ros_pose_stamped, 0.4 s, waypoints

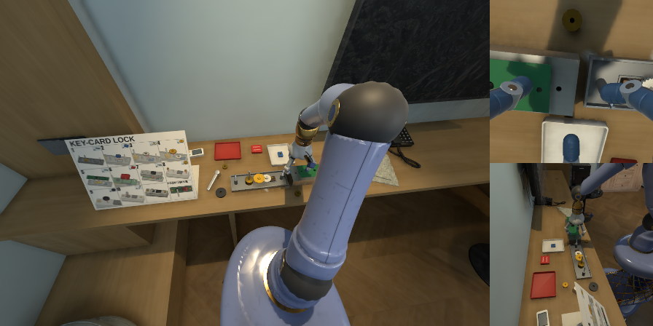R 452 -131 97, -2 -2 -100, 43 90 -2, 70, tips 0 -51 147, 34 19 142, -34 19 141. Camera 15 142 701, 62 -8 -78, -12 -99 0
pose: {position: {x: 0.4520, y: -0.1310, z: 0.0969}, orientation: {x: -0.219, y: -0.976, z: 0.010, w: 0.009}}
gripper: {position: 0.0698}
thumb: {thumb_x: 0.0000, thumb_y: -0.0506, thumb_z: 0.1469}
index: {index_x: 0.0343, index_y: 0.0195, index_z: 0.1417}
middle: {middle_x: -0.0335, middle_y: 0.0192, middle_z: 0.1411}

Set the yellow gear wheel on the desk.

pose: {position: {x: 0.4520, y: -0.0704, z: 0.0986}, orientation: {x: -0.205, y: -0.979, z: 0.007, w: 0.004}}
gripper: {position: 0.0353}
thumb: {thumb_x: 0.0000, thumb_y: -0.0323, thumb_z: 0.1347}
index: {index_x: 0.0183, index_y: 0.0107, index_z: 0.1327}
middle: {middle_x: -0.0174, middle_y: 0.0100, middle_z: 0.1326}
